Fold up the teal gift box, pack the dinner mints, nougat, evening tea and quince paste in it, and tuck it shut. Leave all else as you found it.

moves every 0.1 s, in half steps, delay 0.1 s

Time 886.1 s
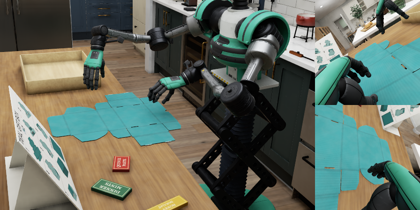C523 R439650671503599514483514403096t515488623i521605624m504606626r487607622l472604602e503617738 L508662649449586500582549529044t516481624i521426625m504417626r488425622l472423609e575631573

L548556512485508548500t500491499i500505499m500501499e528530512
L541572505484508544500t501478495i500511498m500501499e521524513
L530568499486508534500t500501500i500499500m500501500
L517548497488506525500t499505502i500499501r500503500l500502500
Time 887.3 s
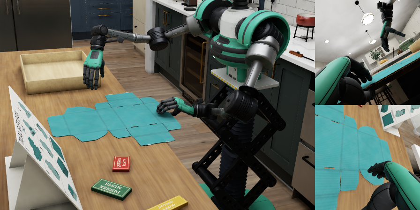C523 R439650671503599514483514403096t515488623i521605624m504606626r487607622l472604602e503617738 L507676647413548493547587513018t515468623i521436625m504432625r488433622l472431610e577637578

L492498497499500504500t500499501i500502501m500505500r500506500l500506500
Lt500496500i500505500m500506500
Lt500495500i500506500m500506500r500506500l500506500
Lt500501500i500506500m500505500r500506500l500506500
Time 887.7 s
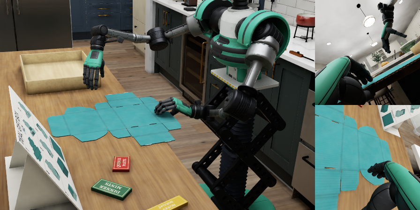C523 R439650671503599514483514403096t515488623i521605624m504606626r487607622l472604602e503617738 L506676647412546492545588512013t515466624i521440626m504438626r488439622l472437610e577637579

Li500506500m500506500r500506500l501506500
Li500502500m500506500r500500499l501506500
Lt501486496i499506497m500503498r500503499
Lt503472489i499512494m500505496r500504498
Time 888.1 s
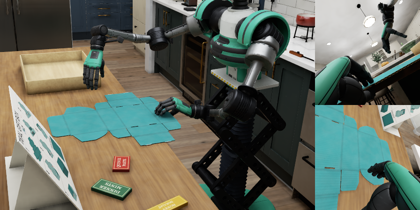C523 R439650671503599514483514403096t515488623i521605624m504606626r487607622l472604602e503617738 L506675647412546492545589512011t515469624i521443626m504442627r487442622l473444610e577637579

Lt504466484i499518492m500509495r501505498
Lt503475488i499519492m501510495r501507497
Lm501511495
Lr501506498l500501500
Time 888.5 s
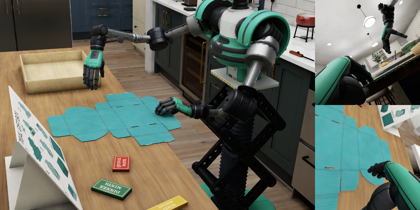C523 R439650671503599514483514403096t515488623i521605624m504606626r487607622l472604602e503617738 L506675646411545492544589512000t516459622i523445625m504442625r488444621l473445610e577637579

hold
hold
R499500493500492500500 L500498500503500492500
R497502486500486500500 L499492499504500482500
R496506473500476500500 L496482499507500470500
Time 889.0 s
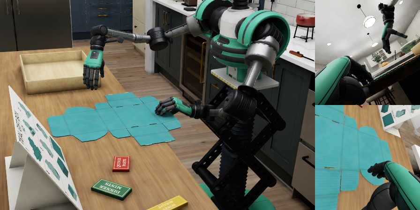C523 R439650670502599514486514402096t515488623i521605624m504606626r487607622l472604602e503616736 L506675646413548493547587513000t516459622i523445625m504443625r488444621l473446610e577636577

R493508465500468500500 L496472499510500465500
R492506460500466500500 L496468499512500461500e497470472
R493506462501466501500 L494468497510500459500
R493506470501472501500 L496466499510500459500
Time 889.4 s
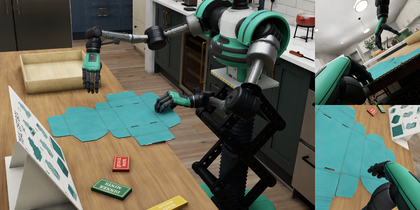C523 R437652664500599514506514401096t515488623i521605624m504606626r487607622l472604602e501613727 L505671646426567496565574518000t516459622i523445625m504443625r488445621l473446610e577632573

R497504480500482500500 L497464500512500458500
R500500492500492500500 L497464500512500458500
R500500497 L499464501510500459500e480468488
R499510501 L500462500510500459500e475466491
